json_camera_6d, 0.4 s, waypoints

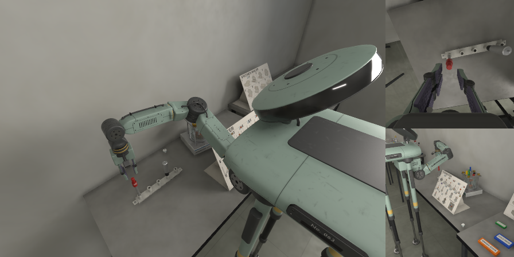R -284 198 814, 4 79 61, 86 -34 38, 33. Base. Camera 862, -4 -79 -61
{"arm": {"position": [-0.284, 0.198, 0.814], "rotation": [-0.505, -0.513, 0.694, 0.862, -0.341, 0.375], "gripper": 0.033}, "base": [0.000, 0.000, 0.000]}

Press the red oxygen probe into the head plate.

{"arm": {"position": [-0.282, 0.226, 0.835], "rotation": [-0.506, -0.513, 0.694, 0.862, -0.342, 0.375], "gripper": 0.033}, "base": [0.000, 0.000, 0.000]}
